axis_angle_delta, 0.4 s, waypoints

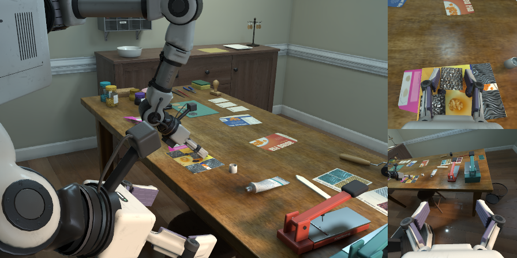R 624 -352 244, 43 79 -43, 83 -54 -16, 96. L 480 366 19, 55 48 -68, 67 -74 1, 54. Camera 734 -737 510, -22 91 -35, 97 25 2

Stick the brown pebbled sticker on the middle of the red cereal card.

right position: 0.1 0.1 0.0; rotation: -1.00 0.00 -0.07 0.1
left position: 0.0 0.2 -0.8; rotation: -0.80 0.60 -0.10 0.6; gripper: 5.9
